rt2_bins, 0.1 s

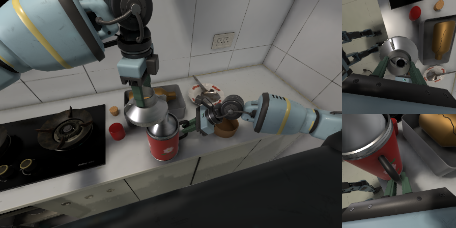R 455 -174 102, 26 66 -70, 93 -36 1, 14. L 445 -32 332, -1 0 -100, 90 -43 -1, 54. Base. Head -16 49. Camera 125 -21 609, 63 -18 -76, -27 -96 0

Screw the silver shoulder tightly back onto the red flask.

0 128 128 128 128 128 128 254 127 117 124 128 127 139 151 128 128 128 128 128
